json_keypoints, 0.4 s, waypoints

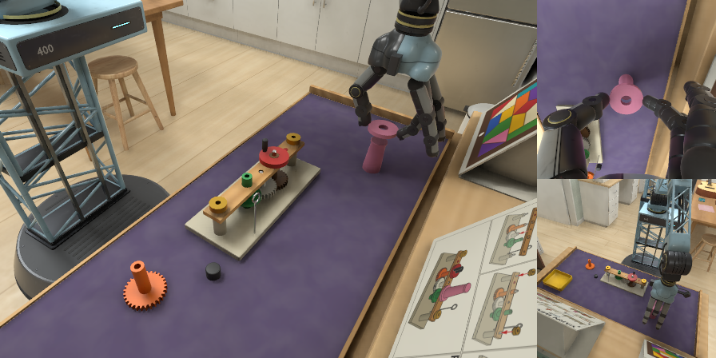R 855 166 924, 1 0 -100, 100 -8 1, 54, tips 0 -40 176, 30 99 175, 0 37 178, -30 101 174. Camera 934 -464 1277, -35 67 -65, 87 49 4
{"arm": {"points": [854.2, 166.5, 1044.4, 818.3, 169.2, 924.2, 891.6, 163.4, 924.6], "thumb": [0.0, -40.0, 175.6], "index": [30.3, 99.2, 174.8], "middle": [0.0, 36.9, 177.8], "ring": [-30.3, 100.9, 174.1]}}

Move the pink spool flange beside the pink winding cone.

{"arm": {"points": [854.6, 165.7, 1022.8, 826.2, 167.9, 902.6, 884.7, 163.3, 903.0], "thumb": [0.0, -35.0, 174.8], "index": [30.3, 98.9, 175.0], "middle": [0.0, 30.9, 176.8], "ring": [-30.3, 99.9, 174.1]}}
